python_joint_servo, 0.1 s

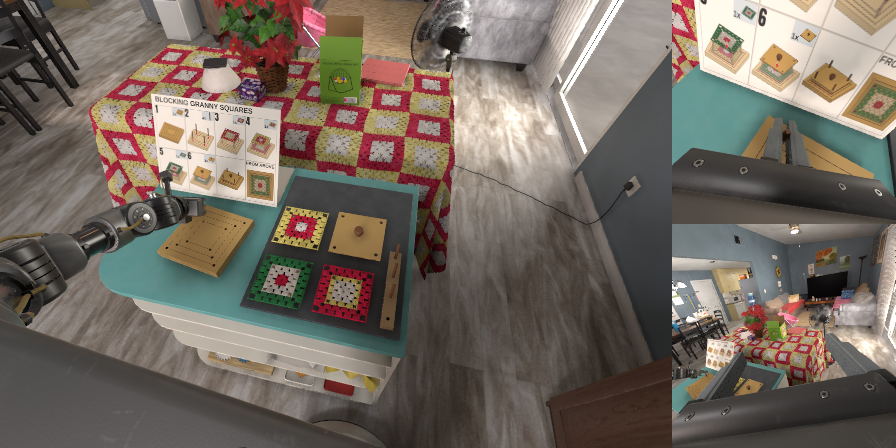R joints -1 63 50 131 -57 6 -88, 465 -424 1402, 86 50 -7, 51 -86 6, 110. L joints 28 51 -48 61 -9 -17 -106, 630 596 874, 74 18 -64, 23 -97 -1, 7. Torso joints 895. Base. Camera 122 20 1584, 60 17 -79, 27 -96 0
right.servo_j([-0.015, 1.107, 0.872, 2.286, -1.000, 0.096, -1.534])
right.gripper.move(0.110)
left.servo_j([0.489, 0.894, -0.831, 1.058, -0.151, -0.294, -1.857])
left.gripper.move(0.007)
torso.move(0.895)
base.move(0.000, 0.000, 0.000)

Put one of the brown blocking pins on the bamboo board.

right.servo_j([-0.014, 1.108, 0.871, 2.286, -1.000, 0.096, -1.534])
left.servo_j([0.490, 0.880, -0.835, 1.028, -0.141, -0.274, -1.863])
left.gripper.move(0.000)
